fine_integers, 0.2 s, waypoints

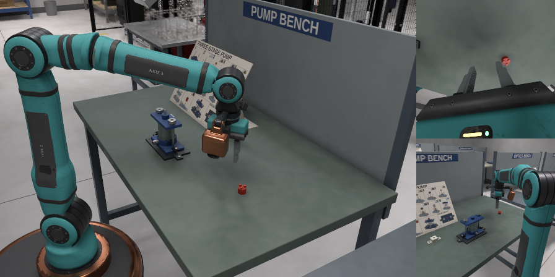R 473 -365 98, 0 1 -100, 57 -82 -1, 45. Camera -152 -1163 694, 51 72 -47, 82 -57 0
47318,-36514,9814,-29886,-9357,-55,4470

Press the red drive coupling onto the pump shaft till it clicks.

48170,-42023,7650,-29685,-10299,-15,4470
